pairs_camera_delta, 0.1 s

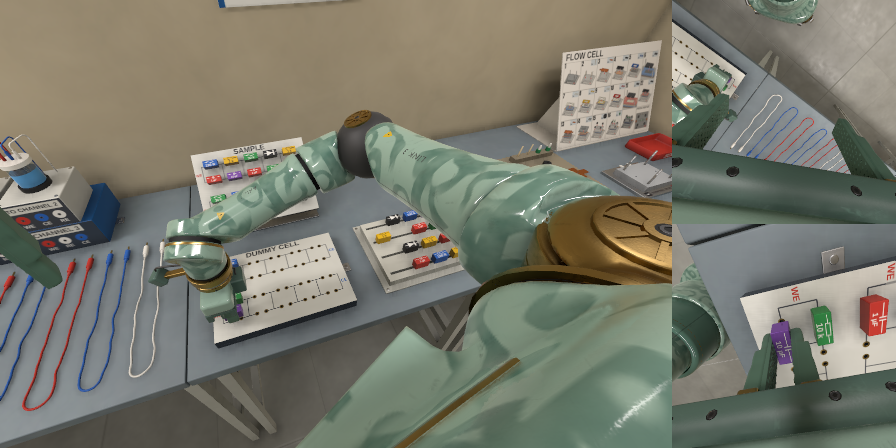R -206 174 577, 0 70 72, -32 -68 66, 16. L -266 65 191, 0 70 72, -72 50 -48, 110. Base. Head -44 46. Camera 597, 0 -69 -72

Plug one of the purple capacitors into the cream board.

R: position x=+0 y=+5 z=+6 rotation rx=+0.1 ry=+0.0 rz=+0.0 grip=-16 | L: position x=+0 y=+0 z=+0 | head pan=+0.1 tilt=+0.0
